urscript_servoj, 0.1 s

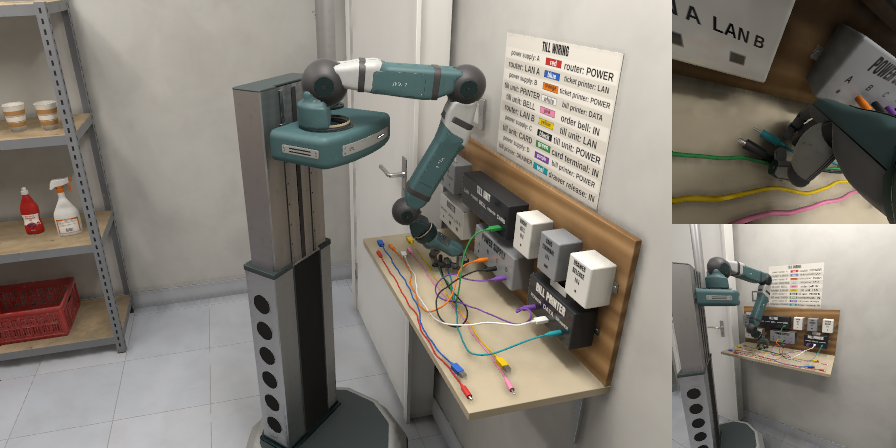R joints -34 86 122 -68 23, 318 210 876, -7 24 -97, 96 28 0, 9, tips 17 31 106, 18 64 108, 7 44 74. Torso joints 936. Base. Camera 886 -1097 1664, -54 73 -41, 81 58 -3
servoj([-0.6018, 1.5085, 2.1337, -1.1845, 0.4049])
rq_move(232)
set_thumb([0.017, 0.031, 0.106])
set_index([0.018, 0.064, 0.108])
set_middle([0.007, 0.044, 0.074])
set_torso([0.936])
set_base([0.000, 0.000, 0.0000])

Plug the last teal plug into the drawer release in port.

servoj([-0.6273, 1.5104, 2.1226, -1.1830, 0.4022])
rq_move(230)
set_thumb([0.018, 0.029, 0.106])
set_middle([0.007, 0.044, 0.073])
set_base([0.000, 0.000, 0.0002])
